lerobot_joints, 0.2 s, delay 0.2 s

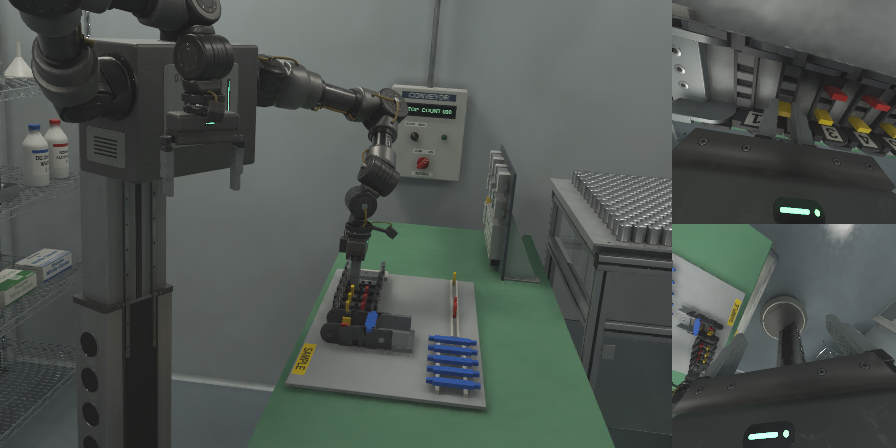R joints 131 41 -110 135 -74 27 -158, 390 -260 408, 0 0 -100, -33 -94 0, 110. L joints 65 69 -113 123 -53 -31 -17, 279 411 43, 0 0 -100, 47 -88 0, 17. Torso joints 930. Base. Camera 1267 -1162 687, -54 80 -26, 82 57 6
{"right_j1.pos": 131.2, "right_j2.pos": 41.2, "right_j3.pos": -109.9, "right_j4.pos": 135.0, "right_j5.pos": -74.0, "right_j6.pos": 27.0, "right_j7.pos": -158.3, "right_grip.pos": 100, "left_j1.pos": 64.7, "left_j2.pos": 68.9, "left_j3.pos": -113.1, "left_j4.pos": 123.0, "left_j5.pos": -52.5, "left_j6.pos": -31.4, "left_j7.pos": -17.0, "left_grip.pos": 15, "t1.pos": 930.1, "forward.pos": 0.0, "left.pos": 0.0, "turn_left.pos": 0.0}

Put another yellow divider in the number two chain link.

{"right_j1.pos": 131.2, "right_j2.pos": 41.2, "right_j3.pos": -109.9, "right_j4.pos": 134.9, "right_j5.pos": -74.0, "right_j6.pos": 27.0, "right_j7.pos": -158.3, "right_grip.pos": 100, "left_j1.pos": 64.7, "left_j2.pos": 68.9, "left_j3.pos": -113.1, "left_j4.pos": 122.9, "left_j5.pos": -52.5, "left_j6.pos": -31.3, "left_j7.pos": -17.0, "left_grip.pos": 27, "t1.pos": 930.1, "forward.pos": 0.0, "left.pos": 0.0, "turn_left.pos": 0.0}
